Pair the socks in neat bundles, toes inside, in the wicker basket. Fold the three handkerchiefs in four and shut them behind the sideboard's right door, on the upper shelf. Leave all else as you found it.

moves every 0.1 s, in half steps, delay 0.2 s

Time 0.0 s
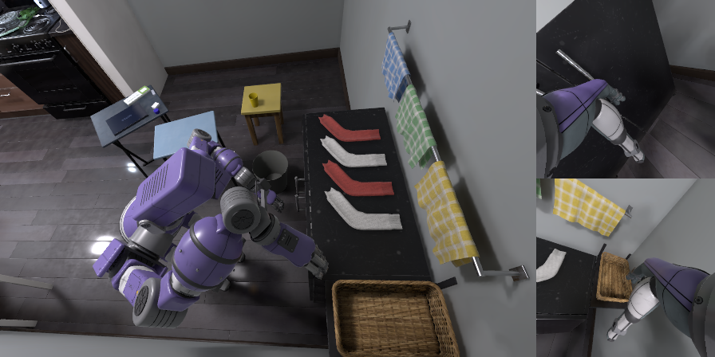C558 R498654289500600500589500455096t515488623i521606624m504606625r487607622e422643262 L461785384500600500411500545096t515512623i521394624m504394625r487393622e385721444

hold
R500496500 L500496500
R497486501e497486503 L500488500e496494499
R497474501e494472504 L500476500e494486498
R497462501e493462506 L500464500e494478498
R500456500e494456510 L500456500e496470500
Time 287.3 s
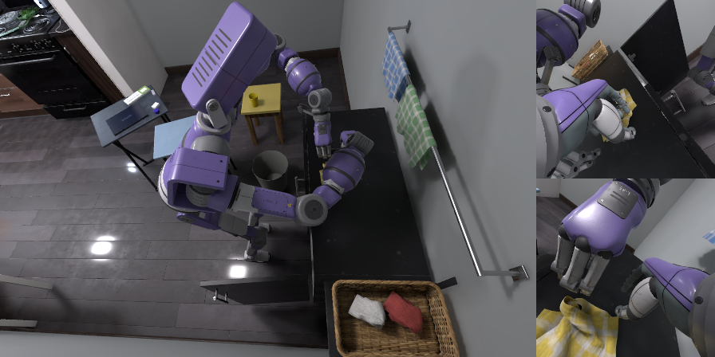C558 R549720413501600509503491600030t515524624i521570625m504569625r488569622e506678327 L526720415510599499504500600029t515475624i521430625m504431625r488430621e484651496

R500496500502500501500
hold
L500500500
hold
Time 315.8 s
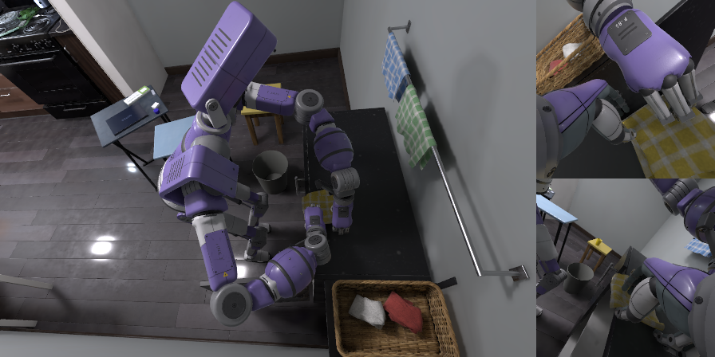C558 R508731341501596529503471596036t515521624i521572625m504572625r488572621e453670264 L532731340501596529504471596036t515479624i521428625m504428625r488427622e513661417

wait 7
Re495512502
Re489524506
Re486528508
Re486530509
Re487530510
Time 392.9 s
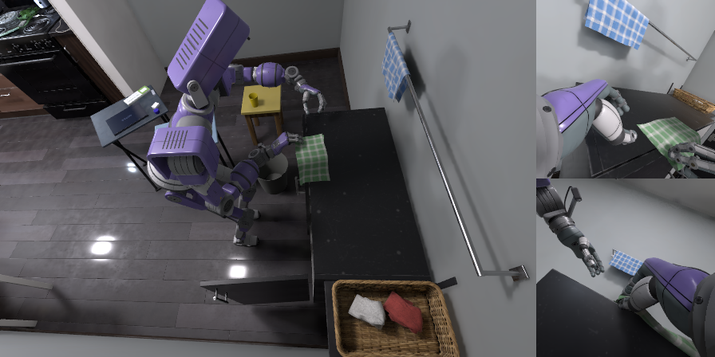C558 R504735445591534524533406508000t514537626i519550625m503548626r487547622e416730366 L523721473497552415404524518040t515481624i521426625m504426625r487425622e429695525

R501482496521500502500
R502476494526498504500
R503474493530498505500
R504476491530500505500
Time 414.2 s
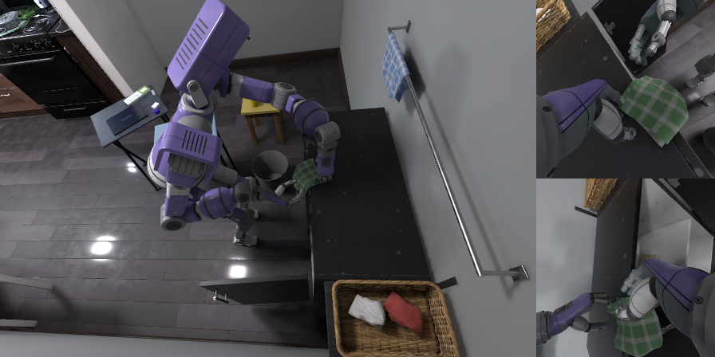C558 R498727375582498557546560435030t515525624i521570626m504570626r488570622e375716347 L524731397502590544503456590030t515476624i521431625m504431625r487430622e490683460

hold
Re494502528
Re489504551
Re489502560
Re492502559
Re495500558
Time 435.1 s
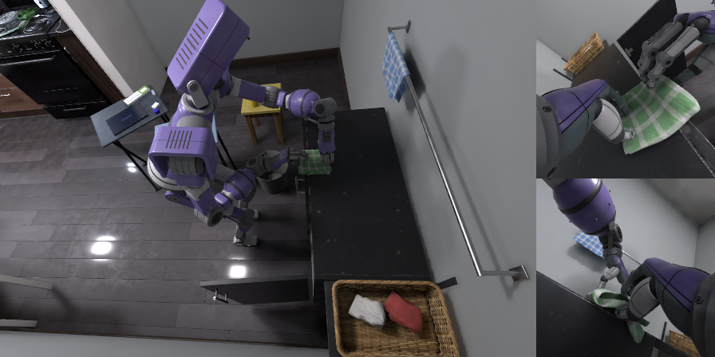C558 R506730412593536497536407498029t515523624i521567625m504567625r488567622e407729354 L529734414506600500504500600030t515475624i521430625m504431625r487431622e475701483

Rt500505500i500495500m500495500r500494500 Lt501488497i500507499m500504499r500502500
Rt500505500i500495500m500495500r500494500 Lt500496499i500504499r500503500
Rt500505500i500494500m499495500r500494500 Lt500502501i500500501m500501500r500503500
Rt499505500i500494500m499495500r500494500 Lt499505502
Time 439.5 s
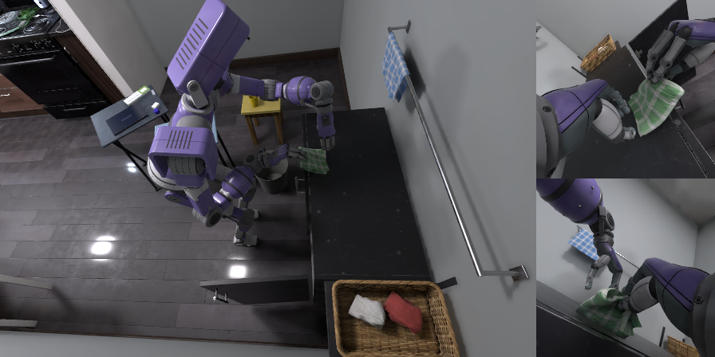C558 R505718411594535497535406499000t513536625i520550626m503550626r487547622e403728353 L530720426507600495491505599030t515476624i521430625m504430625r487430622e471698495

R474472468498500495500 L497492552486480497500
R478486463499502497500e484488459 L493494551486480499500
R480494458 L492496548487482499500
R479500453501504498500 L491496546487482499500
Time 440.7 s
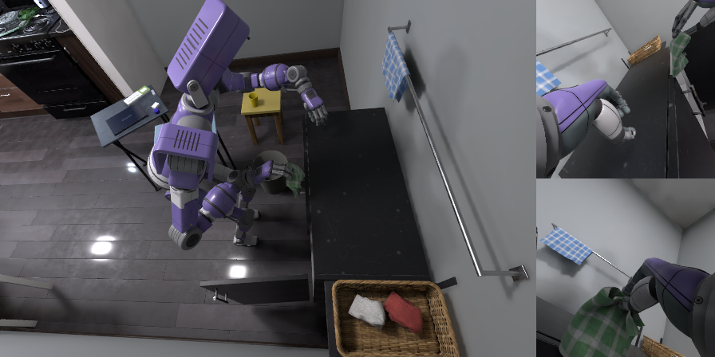C558 R490709379595532493531405497000t513536625i520551626m503551626r487547622e391712322 L522717456521593469451537579030t515476624i521430625m504430625r487430622e437702517

R485502445 L471506532492480493500
R487502446 L467508530494480493500
R489502444 L465508529492478493500
R492504443 L464510531493478491500
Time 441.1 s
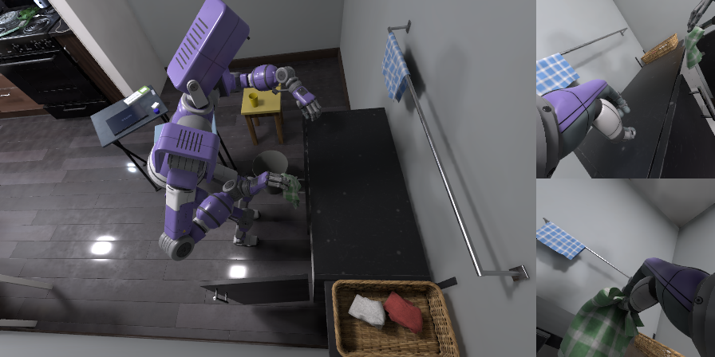C558 R487710368595532492531405497000t513536625i520551626m503551626r487547622e389703312 L517717462530590467443544569030t515476624i521430625m504430625r487430622e421703520

R494506444 L464512531495480492500
R496506443 L461514530494480493500
R497506441 L458516531492478493500
R499506442e519450462 L458516531493478491500
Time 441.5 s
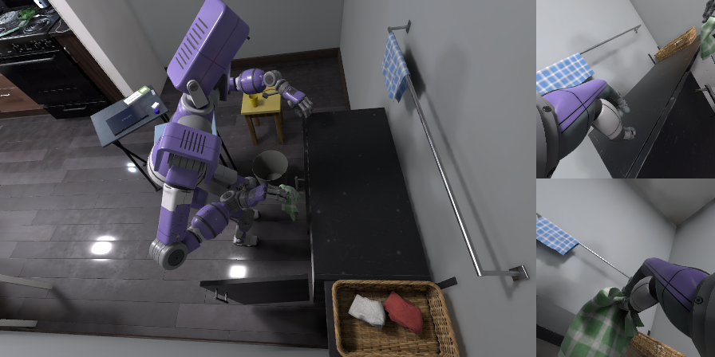C558 R486710356595532492531405497000t513536625i520551626m503551626r487547622e390692302 L509719468540586468436551557030t515476624i521430625m504430625r487430622e403705516

R501508442 L456518530495480492500
R502508441 L454520529494480493500
R503508441 L452520529492478493500
R505508442 L451520526493478491500
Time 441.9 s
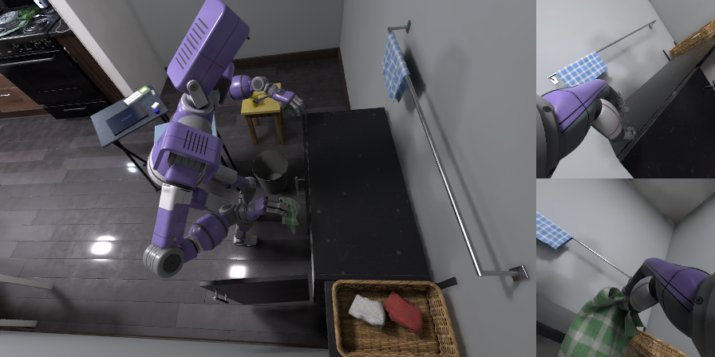C558 R486712341595532492532405497000t513536625i520551626m503551626r487547622e395681295 L498723476552581472431559541030t515476624i521430625m504430625r487430622e385706506

R505508442 L453520527494480493500
R503504465 L473512515497488497500
L492506505
hold
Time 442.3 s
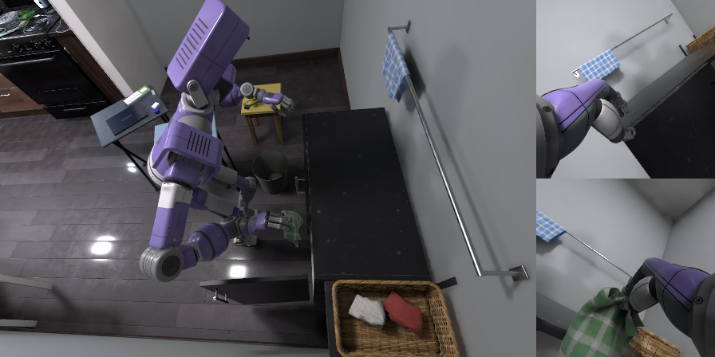C558 R487714330595532492531405497000t513536625i520551626m503551626r487547622e399673291 L490727481560577476429564529030t515476624i521430625m504430625r487430622e372705494

hold
hold
hold
hold
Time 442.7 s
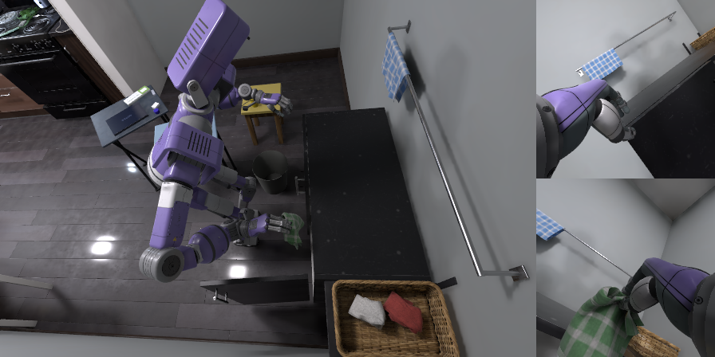C558 R487714330595532492531405497000t513536625i520551626m503551626r487547622e399673291 L489727481560577476429564529030t515476624i521430625m504430625r487430622e372705494

hold
hold
hold
hold
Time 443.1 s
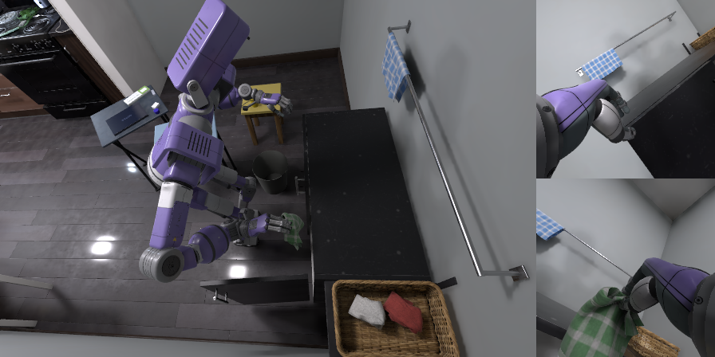C558 R487714330595532492531405497000t513536625i520551626m503551626r487547622e399673291 L489727481560577476429564529030t515476624i521430625m504430625r487430622e372705494

hold
hold
hold
hold
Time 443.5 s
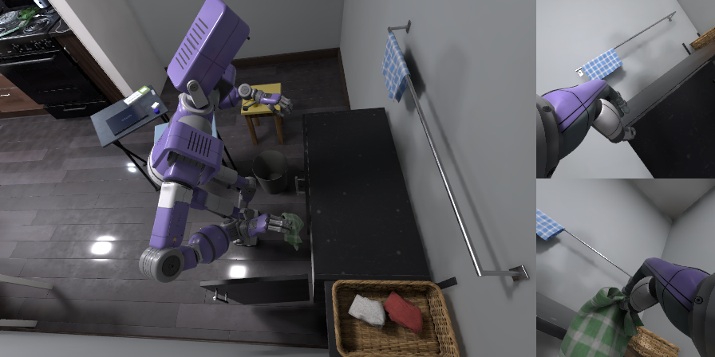C558 R487714330595532492531405497000t513536625i520551626m503551626r487547622e399673291 L490727481560577476429564529030t515476624i521430625m504430625r487430622e372705494

hold
hold
hold
hold
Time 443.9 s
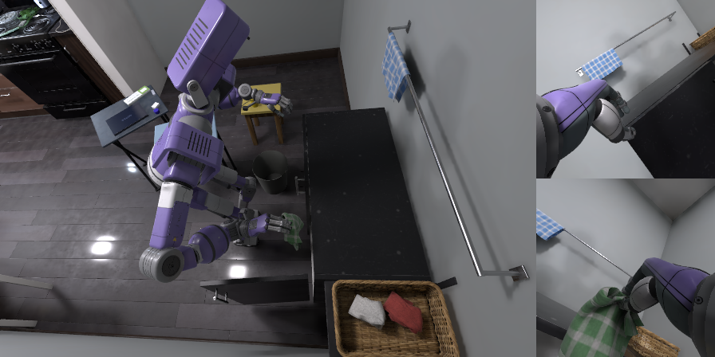C558 R487714330595532492531405497000t513536625i520551626m503551626r487547622e399673291 L490727481560577476429564529030t515476624i521430625m504430625r487430622e372705494

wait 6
R500502500e477510508
Re448526525
Re427536538
Re416542551
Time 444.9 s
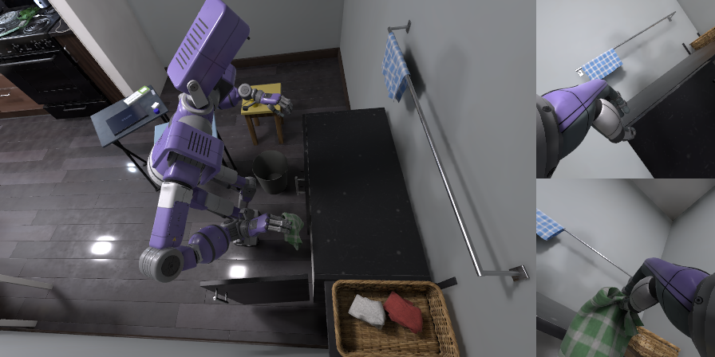C558 R488714330595532492531405497000t513536625i520551626m503551626r487547622e394676293 L490727481560577476429564529030t515476624i521430625m504430625r487430622e372705494

R500498500e420548561
Re428550571
Re435552578
Re448548579
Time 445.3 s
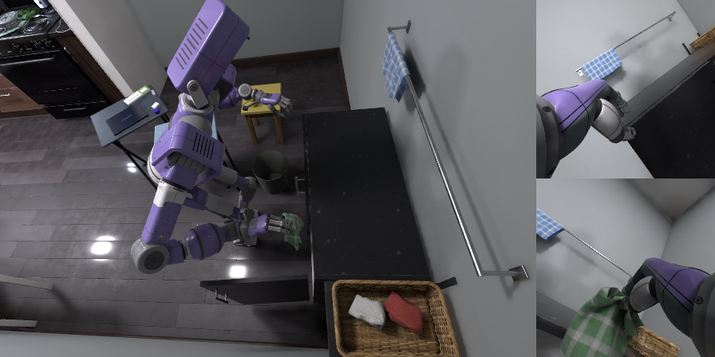C558 R488714330594532492532405497000t513536625i520551626m503551626r487547622e376686306 L490727481560577476429564529030t515476624i521430625m504430625r487430622e372705494

Re457548582
Re468544578
Re477542577
Re484538573
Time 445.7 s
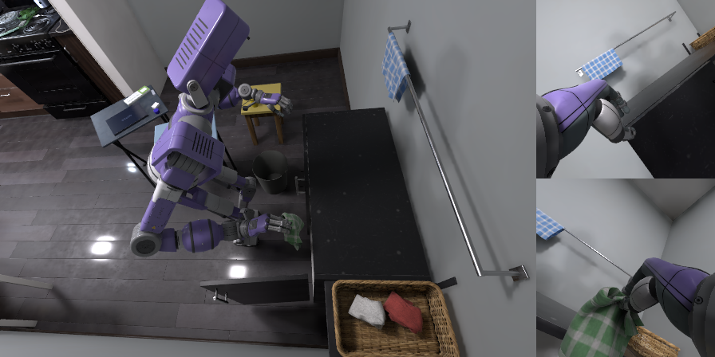C558 R487714330594532492532405497000t513536625i520551626m503551626r487547622e366696323 L489727481560577476429564529030t515476624i521430625m504430625r487430622e372705494

Re491534567
Re496530561
Re500526556
Re503524553
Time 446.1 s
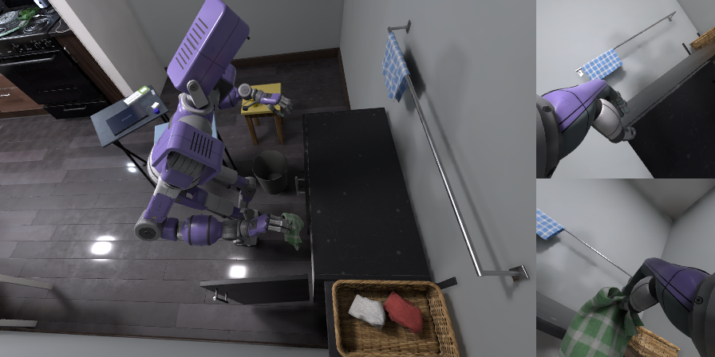C558 R487714330594532492532405497000t513536625i520551626m503551626r487547622e363704338 L490727481560577476429564529030t515476624i521430625m504430625r487430622e372705494

Re506524552
Re508522550
Re512520547
Re514518548
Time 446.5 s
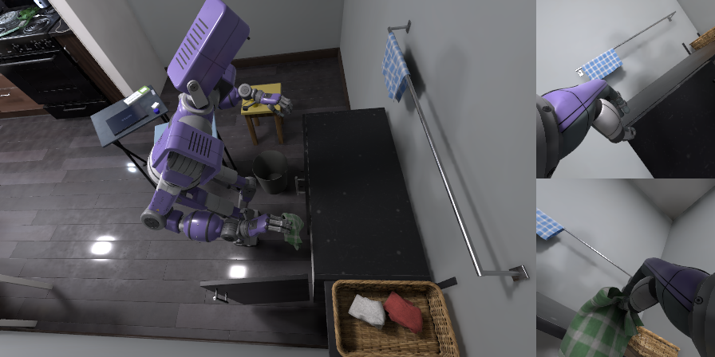C558 R487714330594532492532405497000t513536625i520551626m503551626r487547622e364709349 L490727481560577476429564529030t515476624i521430625m504430625r487430622e372705494

Re512516541
hold
hold
R500500500
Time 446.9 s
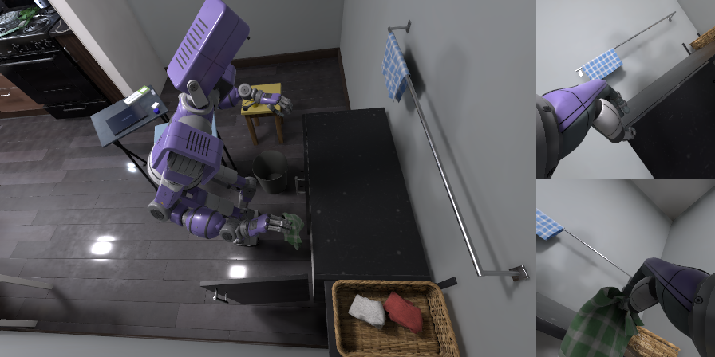C558 R487714330594532492532405497000t513536625i520551626m503551626r487547622e366712357 L490727481559577476429564529030t515476624i521430625m504430625r487430622e372705494

hold
hold
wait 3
Le500488517
Le500458556
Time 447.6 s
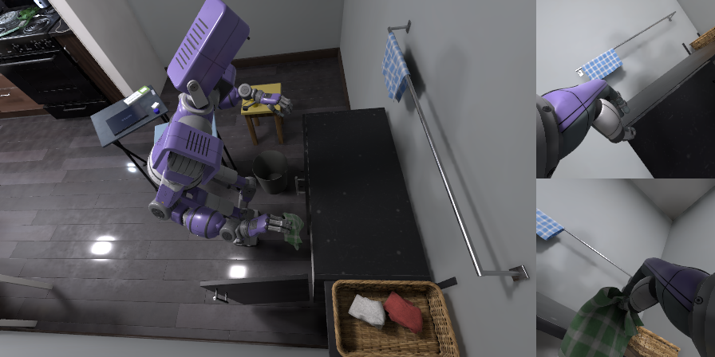C558 R487714330594532492531405497000t513536625i520551626m503551626r487547622e366712357 L490727481560577476429564529030t515476624i521430625m504430625r487430622e372705494

L500500500e505436581
L500500500e511432582
Le515442566
Le517458545
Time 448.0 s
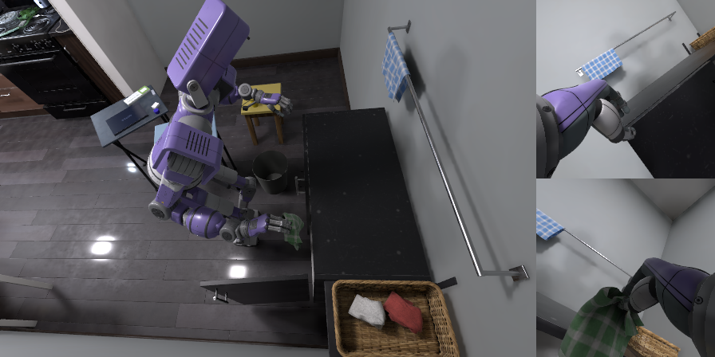C558 R487714330594532492531405497000t513536625i520551626m503551626r487547622e366712357 L490727481559577476429564529030t515476624i521430625m504430625r487430622e372693508

Le514470531
Le510478523
Le509484516
Le508486514
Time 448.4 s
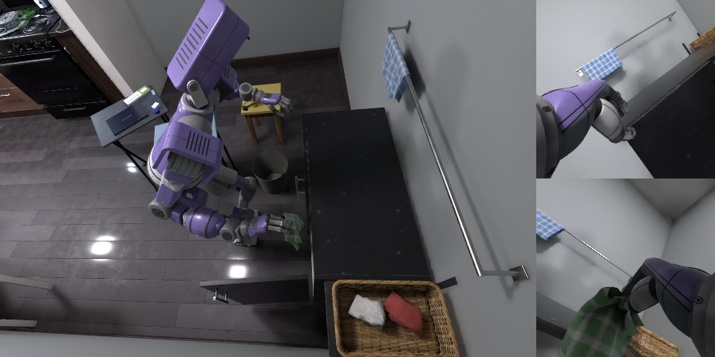C558 R487714330594532492532405497000t513536625i520551626m503551626r487547622e366712357 L490727481559577476429564529030t515476624i521430625m504430625r487430622e375686516

Le506488511
hold
L500500500e502492507
Le505490508
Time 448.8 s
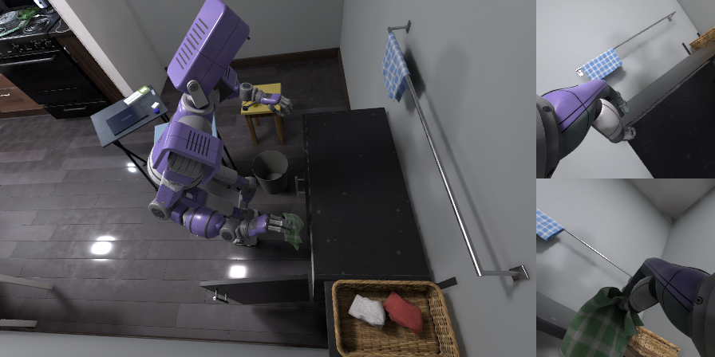C558 R487714330594532492531405497000t513536625i520551626m503551626r487547622e366712357 L490727481560577476429564529030t515476624i521430625m504430625r487430622e376683519

hold
Le504494506
hold
hold
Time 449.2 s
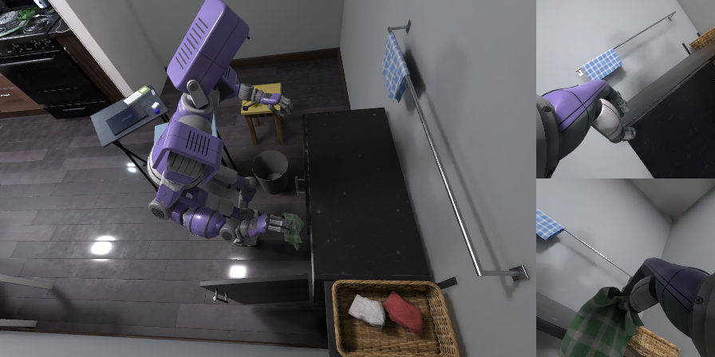C558 R487714330594532492532405497000t513536625i520551626m503551626r487547622e366712357 L490727481560577476429564529030t515476624i521430625m504430625r487430622e377682520

Le504494506
hold
hold
hold
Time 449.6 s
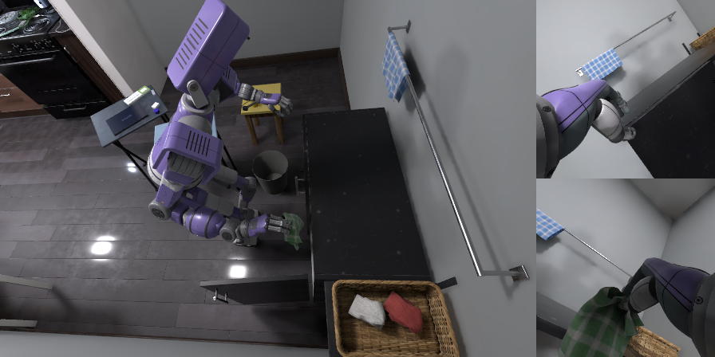C558 R487714330594532492531405497000t513536625i520551626m503551626r487547622e366712357 L490727481560577476429564529030t515476624i521430625m504430625r487430622e378681521

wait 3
Le506492507
hold
Le507490509
hold
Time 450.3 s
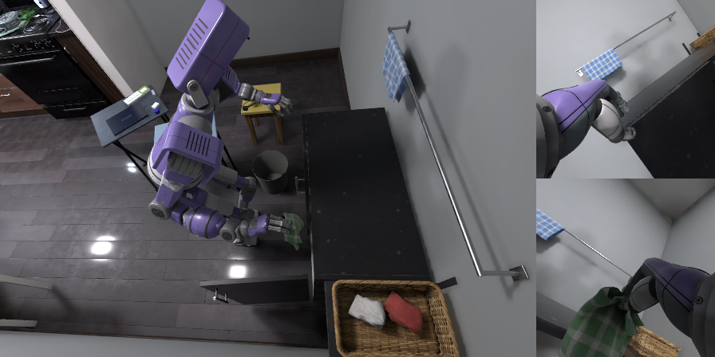C558 R487714330595532492531405497000t513536625i520551626m503551626r487547622e366712357 L490727481560577476429564529030t515476624i521430625m504430625r487430622e379680522

Le510486513
hold
Le516482515
Le520474521
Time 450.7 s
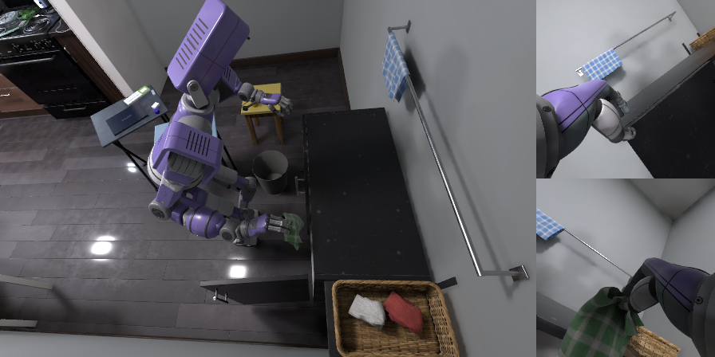C558 R487714330594532492531405497000t513536625i520551626m503551626r487547622e366712357 L490727481560577476429564529030t515476624i521430625m504430625r487430622e380677524

Le531468525
Le538460530
Le553448535
Le564444535
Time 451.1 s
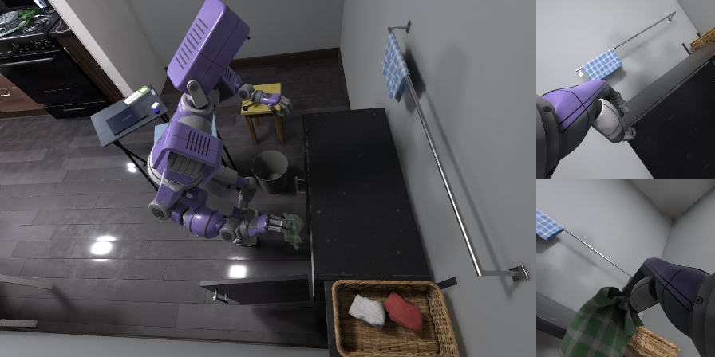C558 R487714330595532492531405497000t513536625i520551626m503551626r487547622e366712357 L490727481560577476429564529030t515476624i521430625m504430625r487430622e387670530

Le569444531
L500500500e568450524
Le546468514
hold
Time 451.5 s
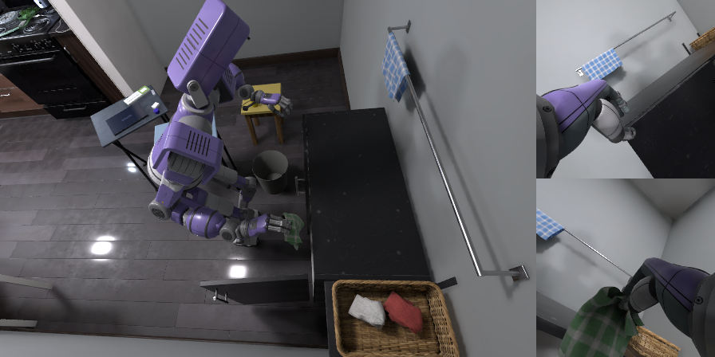C558 R487714330595532492531405497000t513536625i520551626m503551626r487547622e366712357 L490727481560577476429564529030t515476624i521430625m504430625r487430622e401658537

hold
hold
R500502500 L500502500
R500506500e500506500 L500508500e493510497
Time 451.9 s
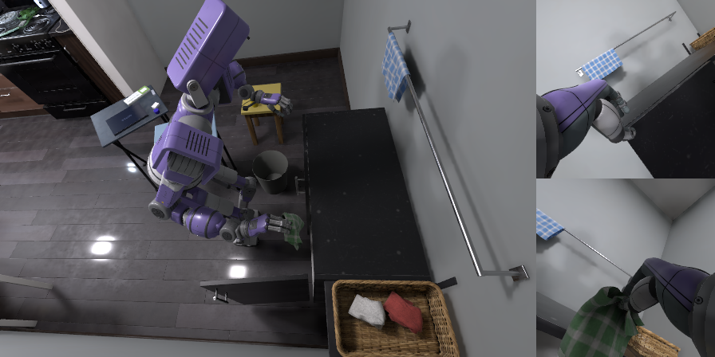C558 R487714330595532492531405497000t513536625i520551626m503551626r487547622e366712357 L490727481560577476429564529030t515476624i521430625m504430625r487430622e403657537

R500514500e499512497 L498516499e481526495
R498522499e500518496 L498522499e473538492
R498530499e500526496 L500528500e471546491
R500538500e500532496 L500538500499500502500e472556489
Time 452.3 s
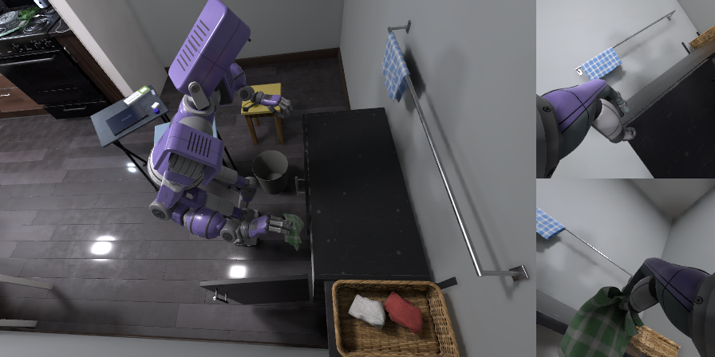C558 R487717330594532492532405497000t513536625i520551626m503551626r487547622e366714357 L489730481560577476429564529030t515476624i521430625m504430625r487430622e400662536

R502546501e501536498 L500546500e476560489
R500552500e503536499 L500552500e483562489
R500548500e502534501 L500548500e487556490
R500542500e502534501 L500542500e488550491
